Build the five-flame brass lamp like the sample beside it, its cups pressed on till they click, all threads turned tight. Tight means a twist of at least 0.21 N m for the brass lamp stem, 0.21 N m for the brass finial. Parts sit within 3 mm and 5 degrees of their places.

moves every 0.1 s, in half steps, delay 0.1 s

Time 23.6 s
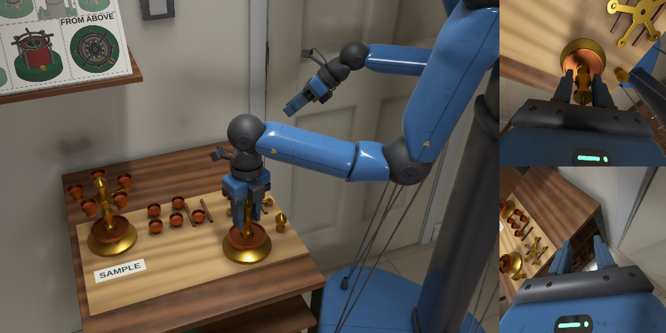C536 R530675557429571502523521595042e651631554 L501691458500600500574500567036e580642449

L500500500500436500500
hold
hold
hold
L500500500501500502464
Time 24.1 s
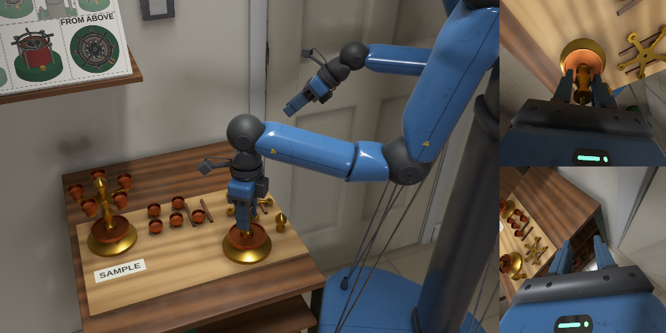C536 R529675557429571502523521595042e651631554 L501691458501600500534500594036e579642449

hold
L502500499500500500500
hold
hold
hold
L500500500500524500500
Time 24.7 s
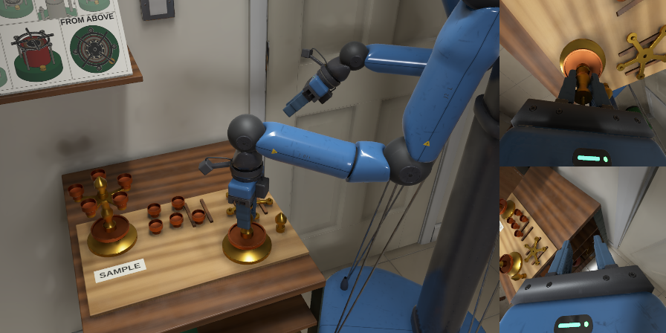C536 R529675557429571502523521595042e651631554 L501691459500600500534500594027e580642449

L500500500500570500500
L499500498500600500500
L499500498498608501500
L499500498498608501500
L499500498500610500500
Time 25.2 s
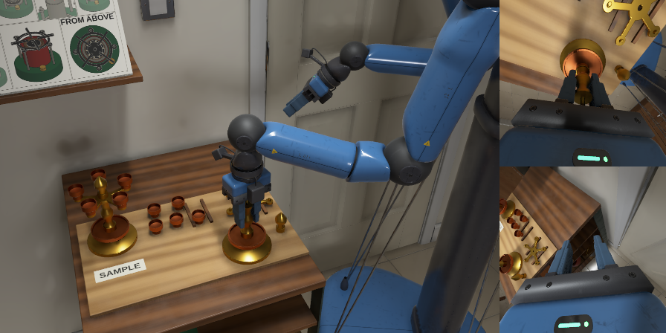C536 R530675557429571502523521595042e651631554 L501691459500600500589500545027e580642449

L499500498498610501500
L499500498498610501500
L499500498500610500500
L499500498500608500500
L499500498500608500500
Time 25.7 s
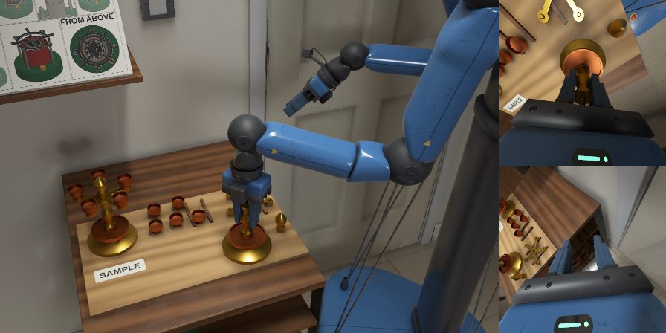C536 R530675557429571502523521595042e651631554 L501691459500600500584500445027e580642449

L499500498500610500500
L497500499500610500500
L497500499500610500500
L497500499500610500500
L497500499500608500500
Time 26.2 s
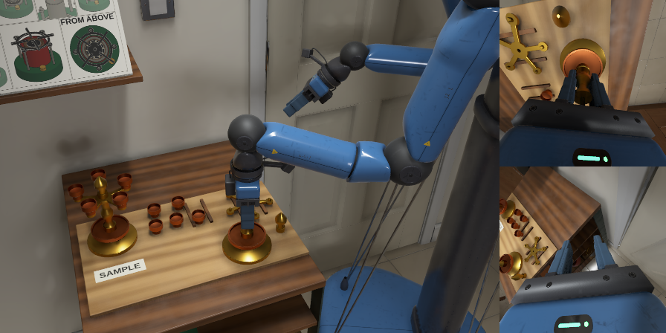C536 R530675557429571502523521595042e651631554 L501691459500600500494500400027e580642449

L497500499500610500500
L498500501500610500500
L498500501500608500500
L498500501500610500500
L498500501500610500500
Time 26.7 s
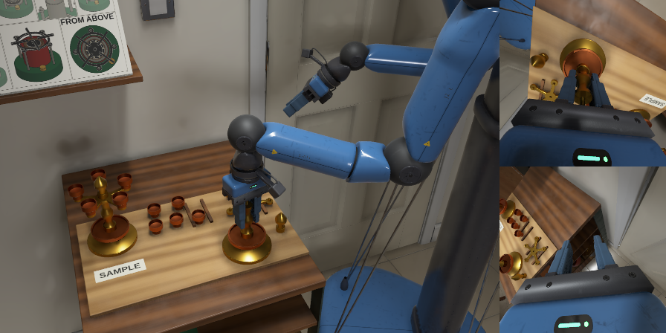C536 R530675557429571502523521595042e651631554 L501691458500600500411500454027e580642449

L500500500500610500500
L500500500500610500500
L500500500500610500500
L500500500500610500500
L500500500500610500500
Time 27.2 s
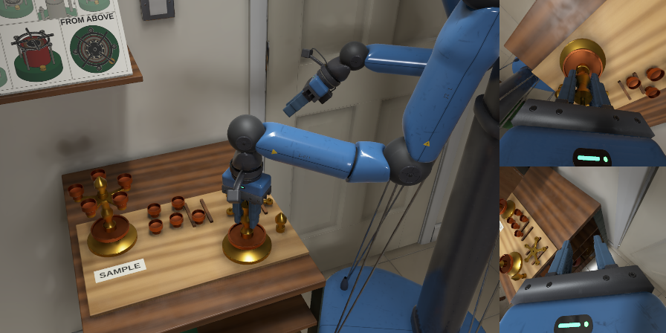C536 R529675557429571502523521595042e651631554 L501691458500600500416500554027e580642449

L500500500500610500500
L500500500500608500500
L500500500500584500500
L500500500500540500500
hold
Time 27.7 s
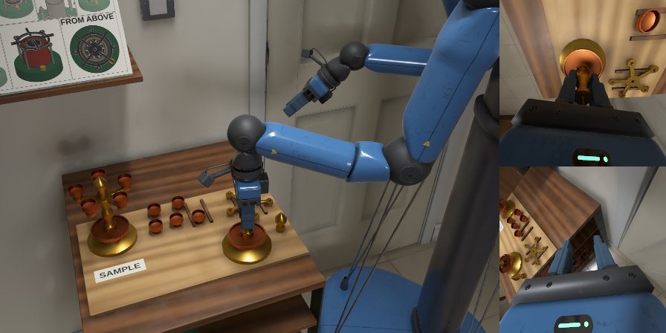C536 R529675557429571502523521595042e651631554 L501691459500600500490500599027e580642449

hold
L500500500500500500510
L500500500500500500509
hold
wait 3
L500500500500492500500
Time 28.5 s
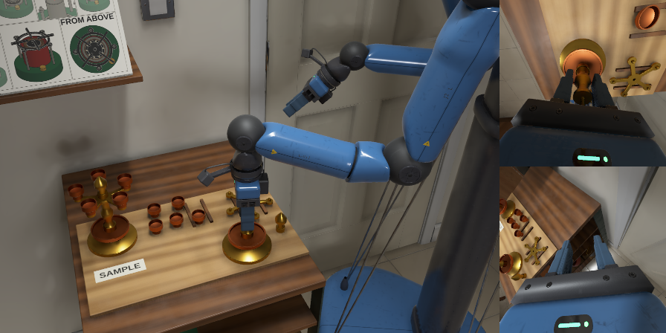C536 R530675557429571502523521595042e651631554 L501691459500600500491500600036e580642449

L502500499500454500500
L502498499500414500500
L500498500500394500500
L500500500500390500500
L500500500500390500500
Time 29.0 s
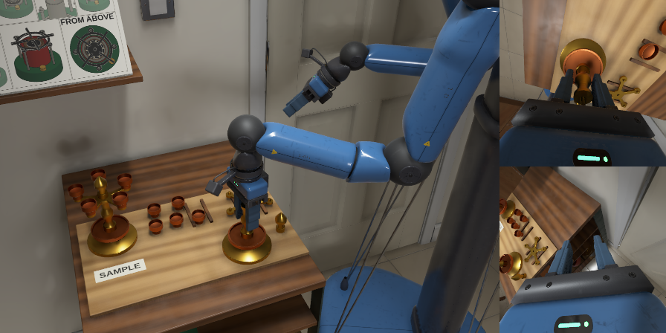C536 R530675557429571502523521595042e651631554 L501691458500600500440500580036e580642449

L500500500500390500500
L500500500500392500500
L500500500500392500500
L500498500500390500500
L500498500500390500500
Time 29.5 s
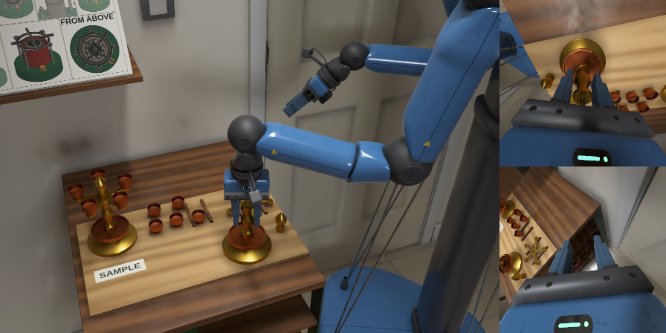C536 R529675557429571502523521595042e651631554 L501691458500600500401500489036e580642449

L500500500500390500500
L500500500502392499500
L500500500502392499500
L500500500500390500500
L500500500500390500500
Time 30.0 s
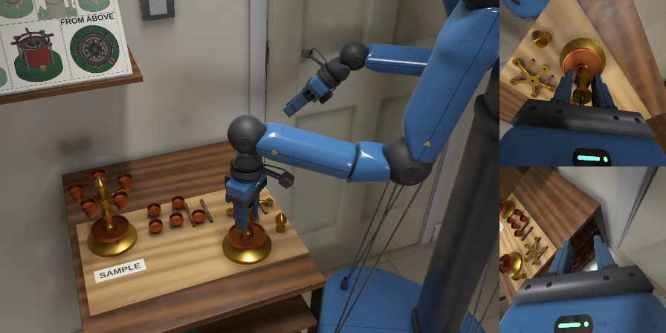C536 R529675557429571502523521595042e651631554 L501691458500600501460501408036e580642449

L500498500500390500500
L500498500500390500500
L500500500500392500500
L500500500500392500500
L500500500500390500500
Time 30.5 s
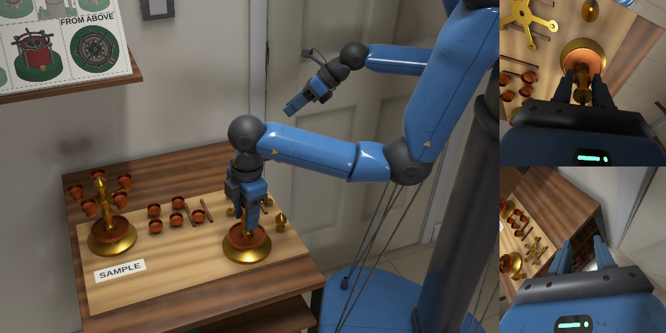C536 R530675557429571502523521595042e651631554 L501691458500600500559500419036e580642449

L500498500500390500500
L500498500500390500500
L500500500500392500500
L500500500500392500500
L500500500500390500500
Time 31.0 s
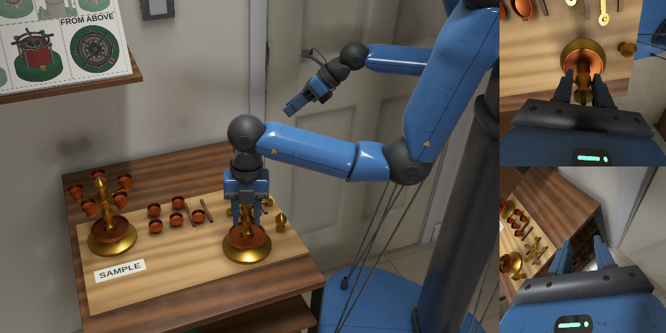C536 R529675557429571502523521595042e651631554 L501691458500600500599500510036e580642449

L500500500500390500500
L500500500500390500500
L500498500500398500500
L502498499500438500500
L500500500500478500500
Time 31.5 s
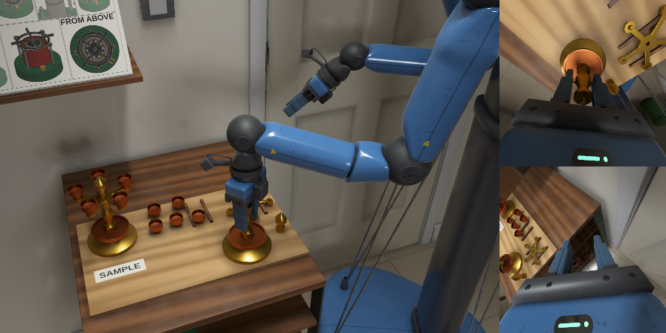C536 R529675557429571502523521595042e651631554 L501691458501600500543500590036e580642449

hold
hold
L500500500500502500464
hold
hold
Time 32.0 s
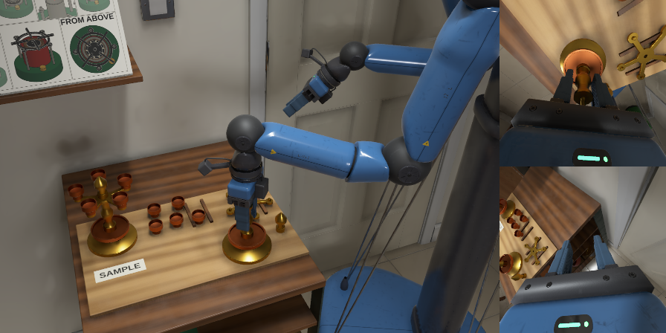C536 R529675557429571502523521595042e651631554 L501691458501600500534500594036e579642449

hold
hold
hold
L502498499498508501500
L502498499498546501500
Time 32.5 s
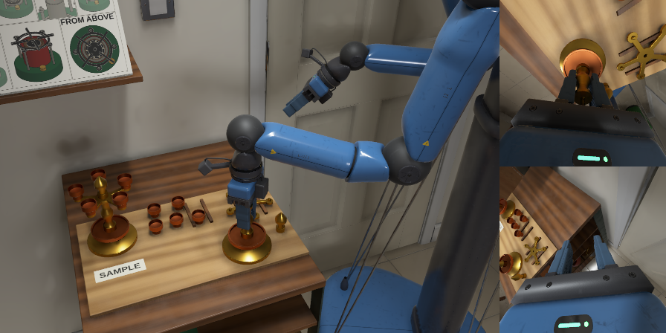C536 R530675557429571502523521595042e651631554 L501691459501600500535500594027e579642449

L500498500500586500500
L499498498501606502500
L499500498501610502500
L499500498500610500500
L499500498500608500500
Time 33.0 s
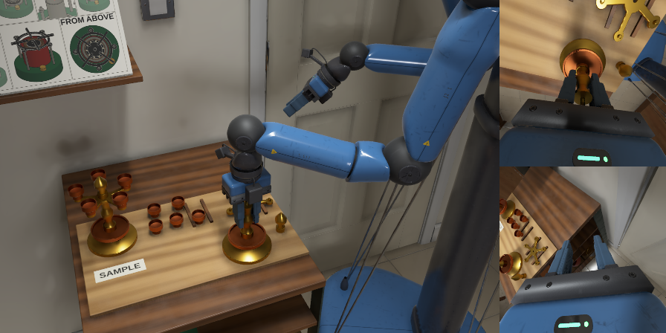C536 R530675557429571502523521595042e651631554 L501691459500600500594500535027e580642449

L499500498501608502500
L499500498500610500500
L499500498500610500500
L499500498501610502500
L499500498500610500500
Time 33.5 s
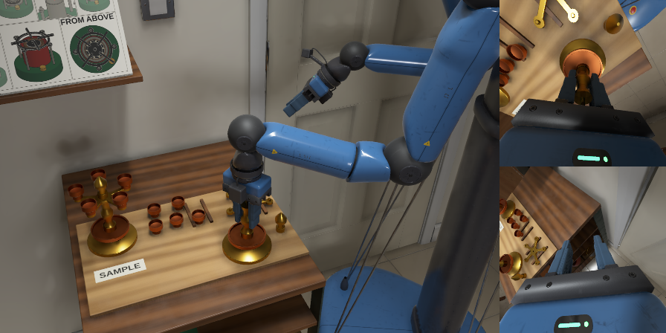C536 R530675557429571502523521595042e651631554 L501691459500600500577500436027e580642449

L497500499500610500500
L497500499500608500500
L497500499500608500500
L497500499500610500500
L497500499500610500500
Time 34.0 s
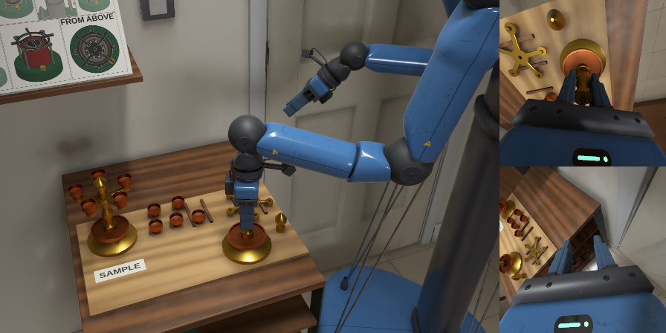C536 R530675557429571502523521595042e651631554 L501691458500600500484500401027e580642449

L498500501500610500500
L498500501500610500500
L498500501500610500500
L498500501500610500500
L498500501500608500500
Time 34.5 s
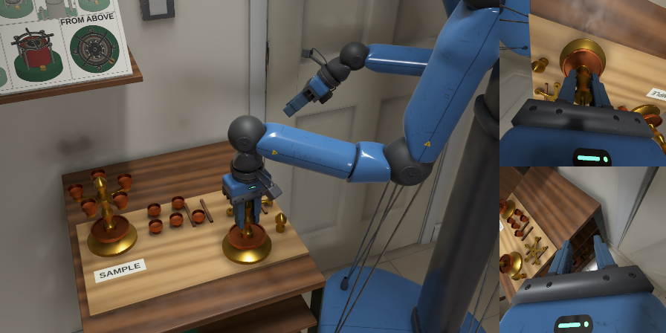C536 R530675557429571502523521595042e651631554 L501691458500600500406500465027e580642449

L498500501500610500500
L500500500500610500500
L500500500500610500500
L500500500500610500500
L500500500500610500500
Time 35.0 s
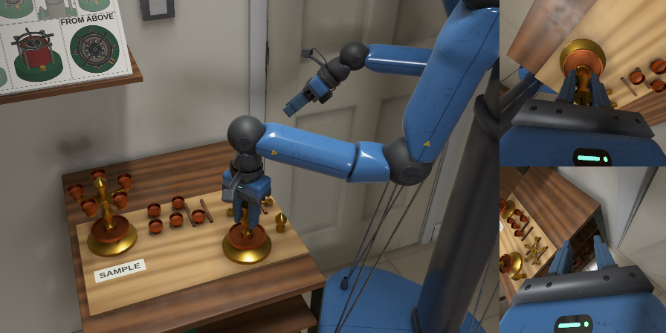C536 R529675557429571502523521595042e651631554 L501691458500600500422500563027e580642449

L500500500500610500500
L500500500500602500500
L500500500500562500500
L500500500500522500500
hold
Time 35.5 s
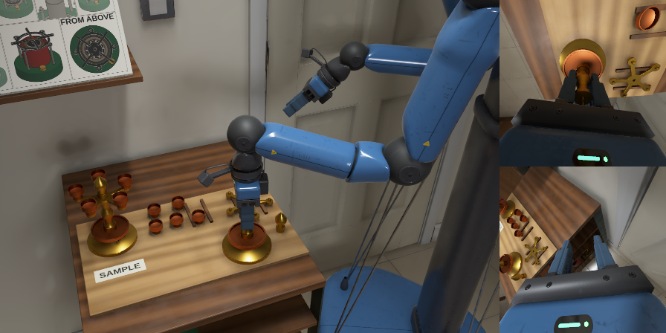C536 R530675557429571502523521595042e651631554 L501691459500600500491500600027e580642449

hold
L502500499500500500510
L502500499500500500509
hold
hold
L500498500500492500500
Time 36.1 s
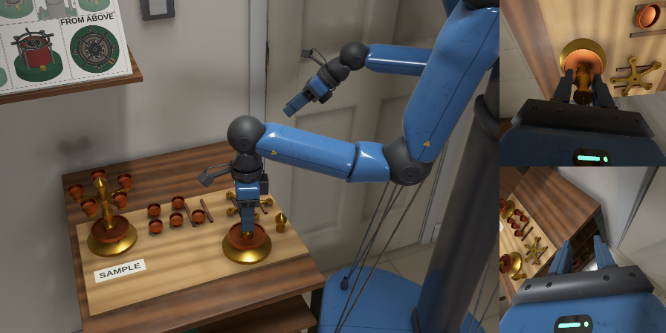C536 R529675557429571502523521595042e651631554 L501691458500600500492500600037e580642449

L500498500500456500500
L498500501500418500500
L500500500500402500500
L500500500500398500500
L500500500500398500500
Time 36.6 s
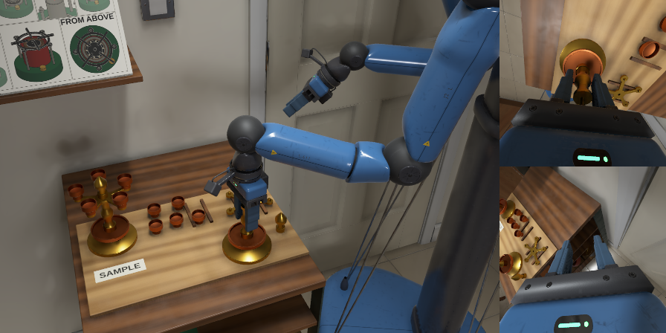C536 R529675557429571502523521595042e651631554 L501691458500600500444500583036e580642449

L500498500500398500500
L500498500500398500500
L500500500500398500500
L500500500500398500500
L500500500500398500500
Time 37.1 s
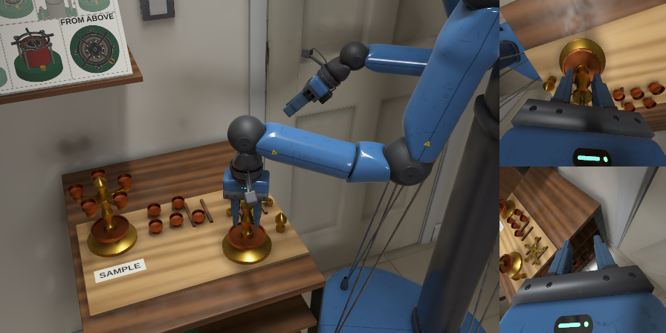C536 R530675557429571502523521595042e651631554 L501691458500600500400500499036e580642449

L500500500500398500500
L501500502500398500500
L500500500502398499500
L500498500502398499500
L500498500500398500500
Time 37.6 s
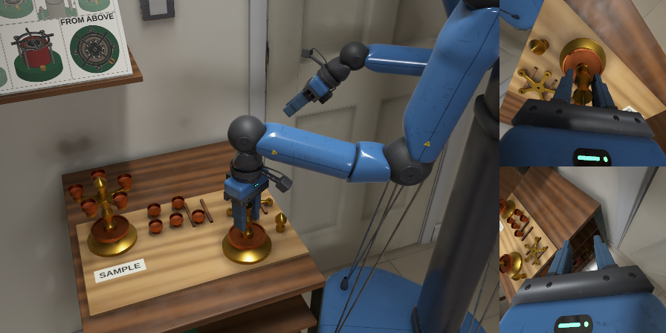C536 R530675557429571502523521595042e651631554 L501691459500600500444500417036e580642449

L500500500500398500500
L500500500500398500500
L500500500500398500500
L500500500500398500500
L502500499500396500500
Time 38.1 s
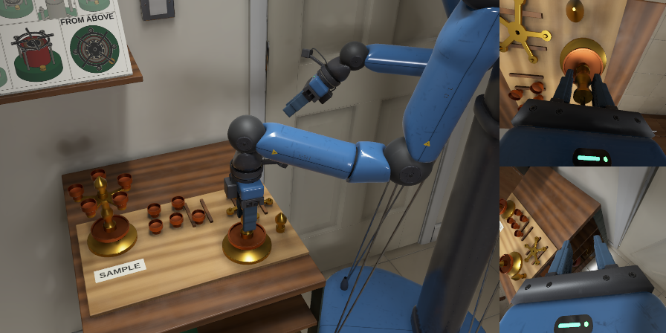C536 R530675557429571502523521595042e651631554 L501691459499600500537500407036e580642449

L500498500500396500500
L500498500500398500500
L500500500500398500500
L500500500500398500500
L500500500500398500500
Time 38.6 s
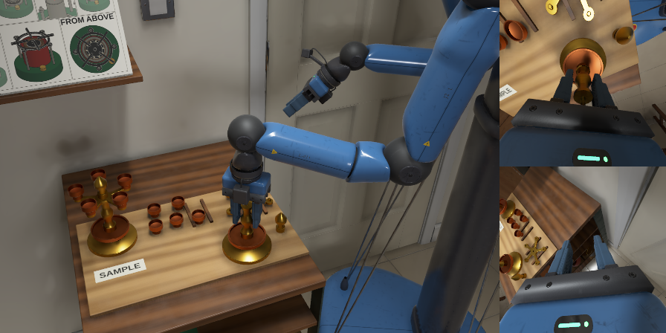C536 R529675557429571502523521595042e651631554 L501691458500600500598500480036e580642449

L500500500500398500500
L500498500500398500500
L500498500500398500500
L500500500501398502500
L502500499500406500500
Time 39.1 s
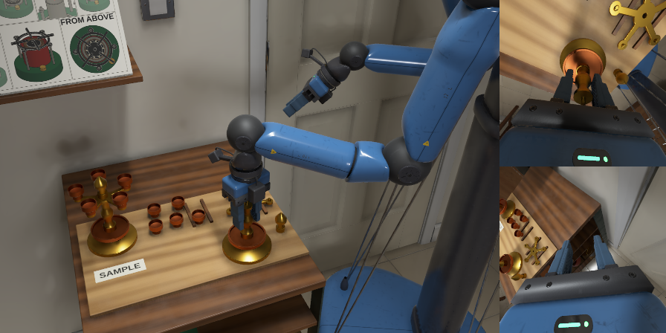C536 R529675557429571502523521595042e651631554 L501691459500600500572500570036e580642449

L502500499500442500500
L500500500500480500500
hold
hold
L500498500500500500464
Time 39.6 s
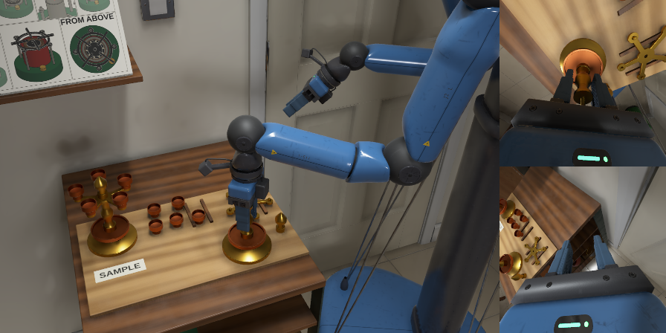C536 R529675557429571502523521595042e651631554 L501691458500600500534500594036e580642449

hold
hold
hold
hold
hold
L500500500500508500500
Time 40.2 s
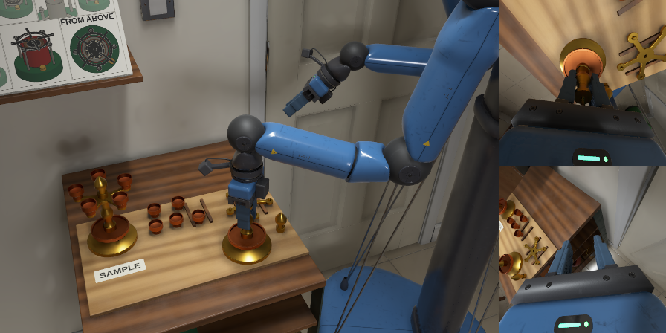C536 R530675557429571502523521595042e651631554 L501691459500600500533500594027e580642449

L500500500500546500500
L500500500500588500500
L500500500500606500500
L500500500500610500500
L500500500500610500500
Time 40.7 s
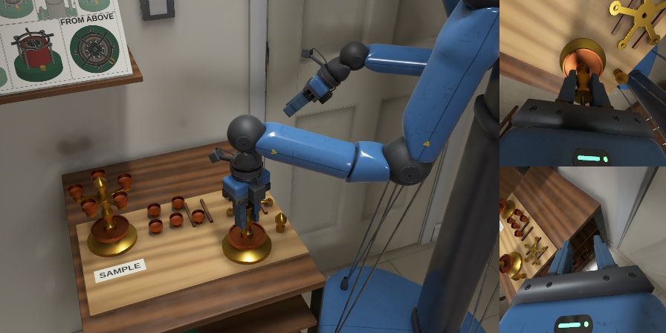C536 R530675557429571502523521595042e651631554 L501691459500600500584500554027e580642449

L500500500501610502500
L500500500501610502500
L500500500500608500500
L500500500500608500500
L500500500500610500500
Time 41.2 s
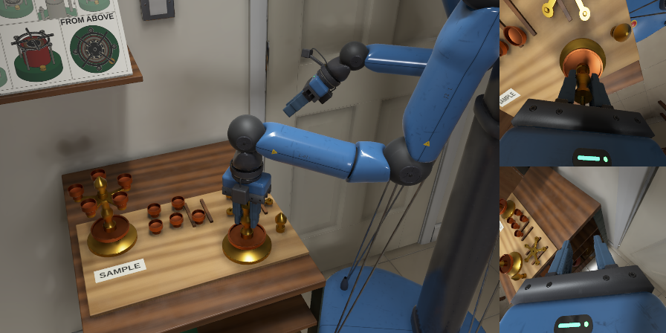C536 R530675557429571502523521595042e651631554 L501691459500600500589500455027e580642449

L500500500500610500500
L500500500500610500500
L500500500500610500500
L500500500500610500500
L500500500500610500500
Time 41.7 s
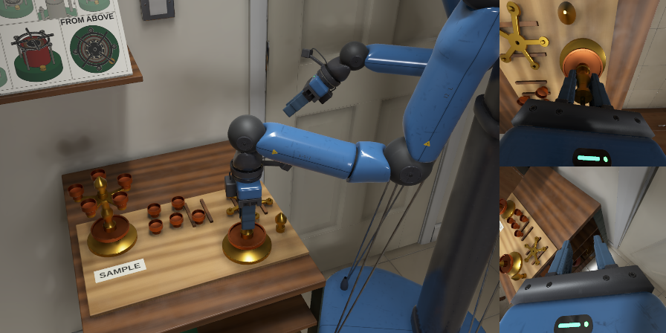C536 R530675557429571502523521595042e651631554 L501691459500600500505500400027e580642449

L500500500500610500500
L500500500500608500500
L500500500500610500500
L500500500500610500500
L500500500500610500500
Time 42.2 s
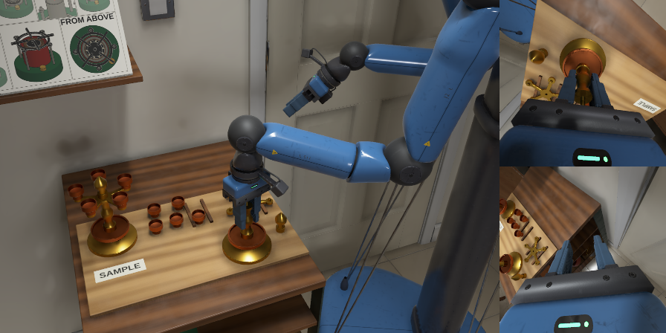C536 R530675557429571502523521595042e651631554 L501691459500600500416500446027e580642449

L500500500500610500500
L500500500500610500500
L500500500500610500500
L500500500500608500500
L500500500500608500500
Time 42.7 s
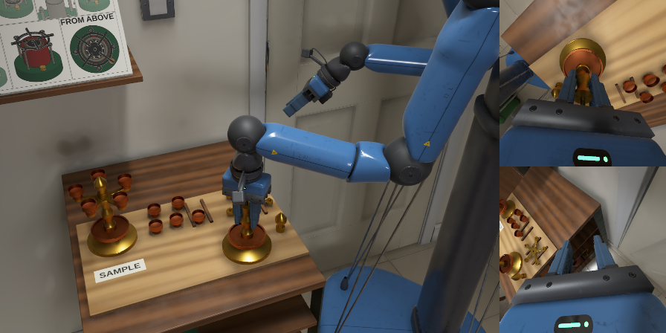C536 R530675557429571502523521595042e651631554 L501691459500600500411500545027e580642449

L500500500500610500500
L500500500500610500500
L500500500500602500500
L500500500500564500500
hold
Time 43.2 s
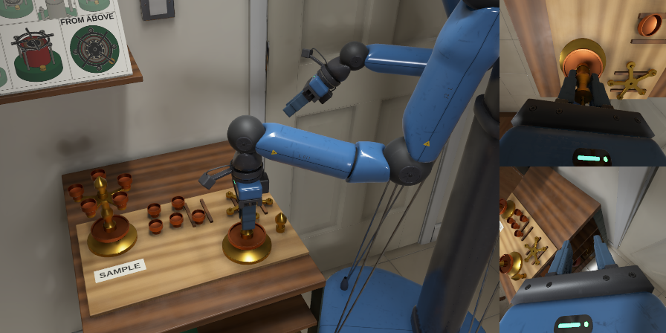C536 R530675557429571502523521595042e651631554 L501691459500600500487500599027e580642449

hold
hold
L500500500500500500510
L500500500500500500509
hold
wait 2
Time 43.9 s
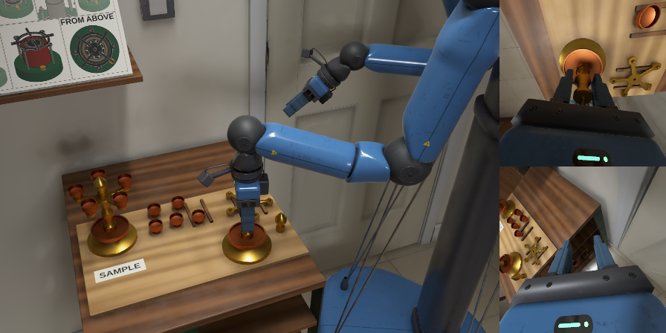C536 R530675557429571502523521595042e651631554 L501691459500600500491500600037e580642449

hold
L500500500500476500500
L500500500500434500500
L500500500500406500500
L500500500500398500500
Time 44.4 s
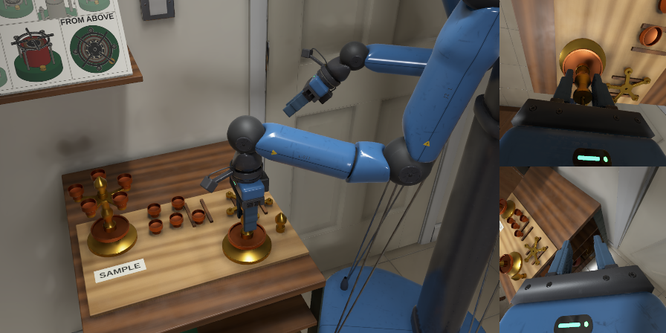C536 R530675557429571502523521595042e651631554 L501691459500600500459500591036e580642449

L500500500500398500500
L500500500500396500500
L500498500500396500500
L500498500499396498500
L500500500499398498500
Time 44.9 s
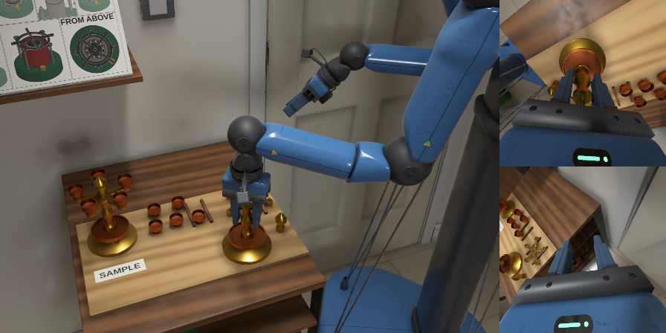C536 R529675557429571502523521595042e651631554 L501691459500600500401500516036e580642449

L500500500500398500500
L500500500500396500500
L500500500500396500500
L500498500500396500500
L502498499500398500500
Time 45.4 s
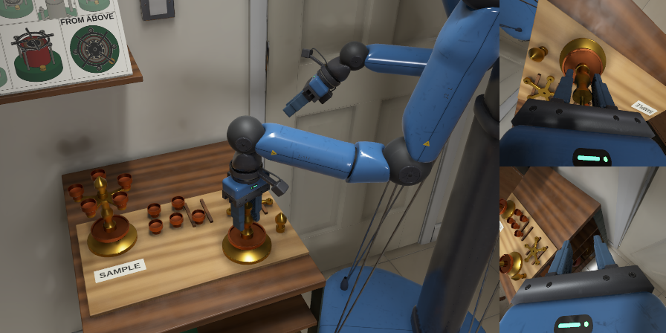C536 R530675557429571502523521595042e651631554 L501691459500600500432500427036e580642449

L500500500500398500500
L500500500500396500500
L500500500500396500500
L500500500500398500500
L500500500500396500500
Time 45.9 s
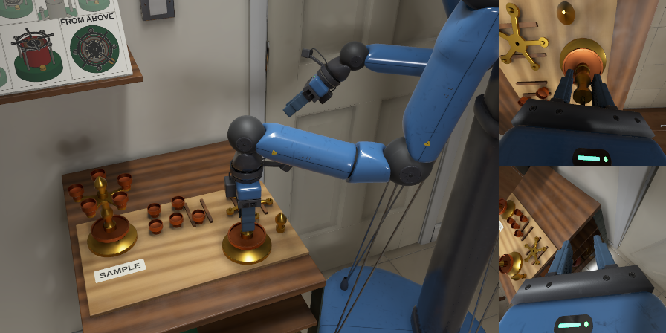C536 R529675557429571502523521595042e651631554 L501691458500600500524500403036e580642449

L500498500500396500500
L500498500500398500500
L500500500500398500500
L500500500500396500500
L500500500500396500500
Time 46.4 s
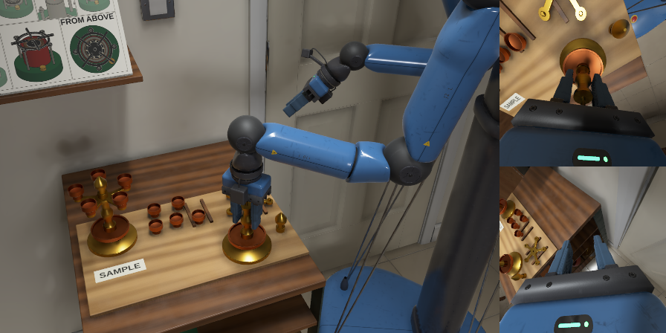C536 R529675557429571502523521595042e651631554 L501691458500600500594500466036e580642449

L500500500500398500500
L500500500500398500500
L500498500500396500500
L502498499500396500500
L500500500500420500500
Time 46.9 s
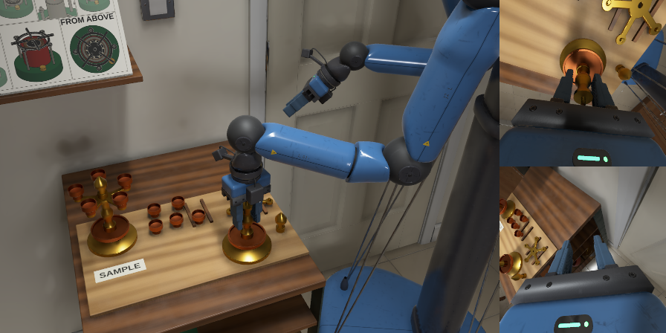C536 R529675557429571502523521595042e651631554 L501691458500600500580500560036e580642449

L500500500500462500500
hold
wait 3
L500500500500500500464
hold
hold
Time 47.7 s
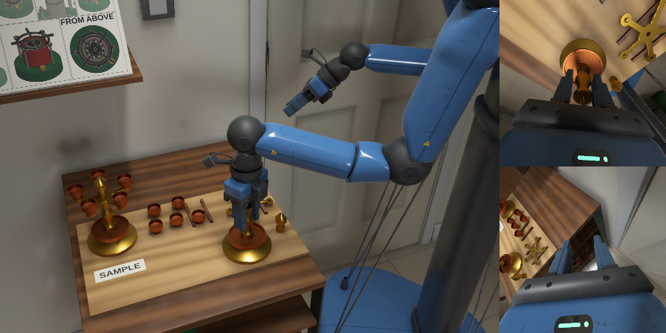C536 R530675557429571502523521595042e651631554 L501691458500600500561500579036e580642449

hold
hold
hold
L499500498498524501500
L500500500498564501500
L499500498500590500500
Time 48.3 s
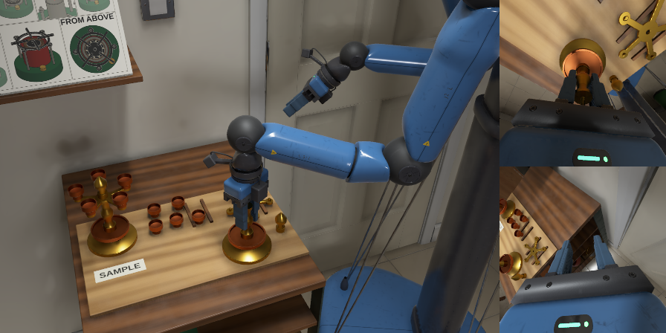C536 R530675557429571502523521595042e651631554 L501691459500600500567500574027e580642449

L499502498500600500500
L499502498501602502500
L499502498501600502500
L499502498500600500500
L499504498500602500500
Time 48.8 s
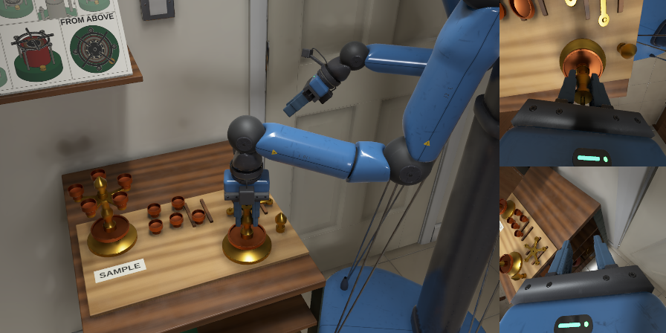C536 R530675557429571502523521595042e651631554 L501691459500600500600500492027e580642449

L499504498501602502500
L499504498501600502500
L499504498500600500500
L499506498500600500500
L500506500500600500500
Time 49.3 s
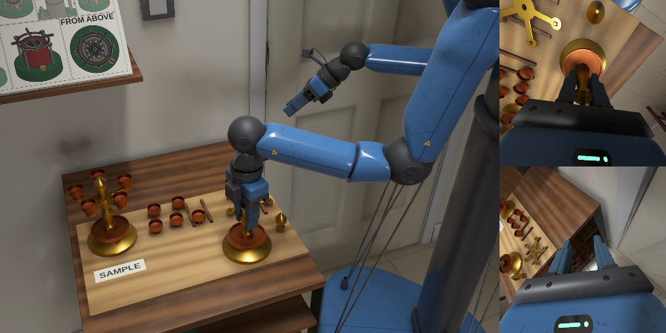C536 R530675557429571502523521595042e651631554 L501692459500600500550500413027e580642449

L500506500500602500500
L500508500500602500500
L500508500500600500500
L500508500500602500500
L500508500500602500500
